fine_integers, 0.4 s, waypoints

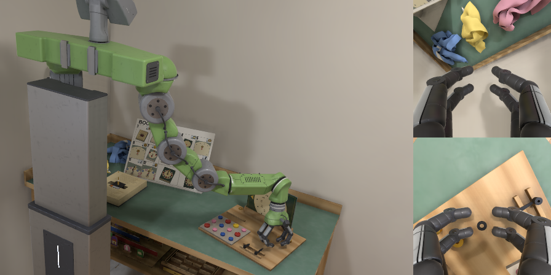R 361 -610 827, -15 -14 -98, -72 70 1, 30, tips 18 -23 131, 18 23 131, -18 23 130, -18 -23 130. L 422 497 1107, 30 7 -95, -78 59 -20, 30, tips 18 23 147, 18 -23 147, -18 -23 147, -18 23 147. Base. Camera -1028 -926 1816, 84 40 -37, 46 -88 9
36054,-60968,82665,11485,-27156,1077,2997,1842,-2320,13072,1842,2276,13071,-1842,2341,13025,-1842,-2307,13041,42183,49737,110725,-12984,25226,-1027,3000,1842,2320,14677,1842,-2280,14652,-1842,-2280,14652,-1842,2251,14650,0,0,0

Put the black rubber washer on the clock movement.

36170,-60997,81467,11470,-27156,1148,1945,1842,-1720,13072,1842,1776,13071,-1842,1841,13025,-1842,-1807,13041,42172,49764,110718,-12986,25226,-1029,2984,1842,2323,14681,1842,-2302,14659,-1842,-2302,14659,-1842,2273,14657,12,7,1
